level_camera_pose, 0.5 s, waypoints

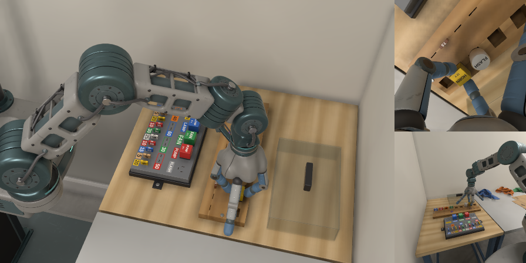R 104 982 680, 0 100 0, 97 0 -24, 25, tips 0 -22 157, 122 0 140, 0 22 157, -122 0 140. Base. Camera 1833, 1 75 66, 100 -1 0
R526745420500600500597500476025t500500500i500500500m500500500r500500500 B500500500

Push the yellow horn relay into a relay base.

R524733426500600500597500476009t500505499i494500505m500493498r506500505
